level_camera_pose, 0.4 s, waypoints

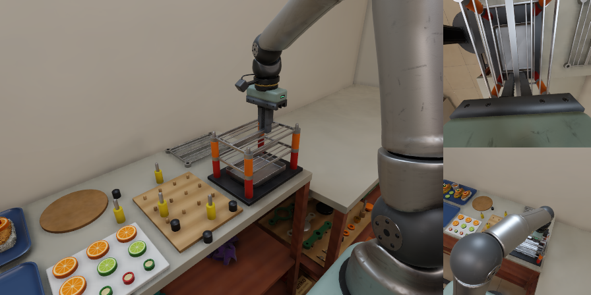R 111 320 709, 0 100 0, -65 0 76, 11. Base. Camera 471, -3 47 88, 100 5 0
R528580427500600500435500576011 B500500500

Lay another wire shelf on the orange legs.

R528580427500600500435500576025
